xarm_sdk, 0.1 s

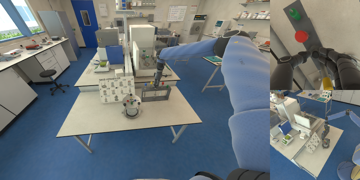R 920 -355 1016, 0 0 -100, -86 51 0, 23, tips 0 -23 176, 15 22 178, -15 22 178. Base. Camera 143 -17 1640, 76 -9 -65, -12 -99 0
arm.set_servo_cartesian([920.4, -355.4, 1015.8, 179.8, 0.0, -120.9])
arm.set_gripper_position(129)
arm.move_thumb(0.0, -23.3, 176.4)
arm.move_index(15.2, 22.3, 177.7)
arm.move_middle(-15.2, 22.4, 178.2)
base.move(0.0, 0.0, 0.0)

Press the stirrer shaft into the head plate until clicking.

arm.set_servo_cartesian([919.8, -355.3, 1014.1, 179.9, 0.0, -120.9])
arm.set_gripper_position(90)
arm.move_thumb(0.0, -19.5, 176.4)
arm.move_index(15.2, 18.3, 177.7)
arm.move_middle(-15.2, 17.5, 178.2)
